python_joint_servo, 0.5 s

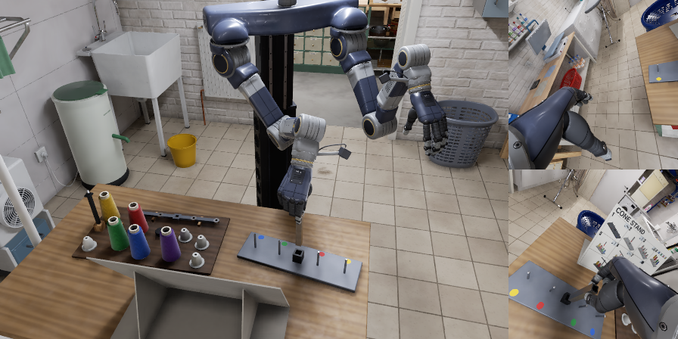R joints -37 46 34 80 -48 -86 32, 598 -153 1049, 1 0 -100, 78 -62 1, 4, tips 15 32 124, 16 58 126, 7 45 63, -10 43 56, -22 42 51. L joints 13 46 -7 107 10 -115 1, 514 234 1163, 0 0 -100, -100 0 0, 96, tips 15 12 123, 21 -106 124, 4 -106 125, -13 -107 122, -28 -104 102. Torso joints 700. Base. Camera 1337 -452 1756, -80 19 -57, 26 96 -4
right.servo_j([-0.641, 0.810, 0.595, 1.390, -0.843, -1.506, 0.560])
right.gripper.move(0.004)
right.move_thumb(0.015, 0.032, 0.124)
right.move_index(0.016, 0.058, 0.126)
right.move_middle(0.007, 0.045, 0.063)
right.move_ring(-0.010, 0.043, 0.056)
right.move_little(-0.022, 0.042, 0.051)
left.servo_j([0.221, 0.800, -0.123, 1.873, 0.169, -2.015, 0.018])
left.gripper.move(0.096)
left.move_thumb(0.015, 0.012, 0.123)
left.move_index(0.021, -0.106, 0.124)
left.move_middle(0.004, -0.106, 0.125)
left.move_ring(-0.013, -0.107, 0.122)
left.move_little(-0.028, -0.104, 0.102)
torso.move(0.700)
base.move(0.000, 0.000, 0.000)

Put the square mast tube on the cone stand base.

right.servo_j([-0.638, 0.796, 0.599, 1.379, -0.836, -1.486, 0.572])
right.gripper.move(0.000)
right.move_thumb(0.016, 0.043, 0.121)
right.move_index(0.018, 0.046, 0.122)
right.move_little(-0.021, 0.042, 0.051)
